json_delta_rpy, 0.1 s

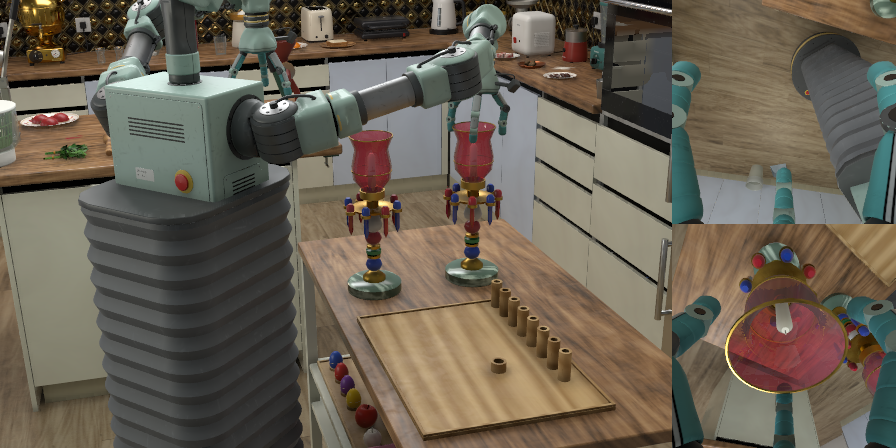R 571 -377 366, -6 4 -100, -77 63 7, 117, tips 0 -66 147, 57 33 147, -57 34 147. L 432 135 448, 0 0 -100, 0 -100 0, 142, tips 0 82 147, 71 -41 147, -71 -41 147. Base. Camera -1266 -1237 883, 77 53 -34, 55 -83 -4

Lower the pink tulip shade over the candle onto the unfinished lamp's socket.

{"right": {"position": {"x": -0.6, "y": 0.3, "z": 14.8}, "grip": 0.83}}
